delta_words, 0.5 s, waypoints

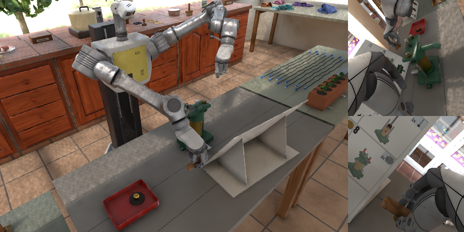R 66 648 634, 1 100 -1, 67 -1 -74, 17, tips 16 35 134, 25 67 136, 6 68 135, -11 46 60. L 209 500 1064, 0 100 0, 34 0 94, 13, tips 16 -30 123, 18 -72 124, 7 -47 80, -11 -44 71. Base. Camera 765, -2 57 82, 100 3 0

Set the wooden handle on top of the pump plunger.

R right 11 up 129 away 150 ccw 4 close 15t500517494i498490497m500493497r500500500 L right 0 open 1t500500500i500500500m500500499r500500500 B500500500
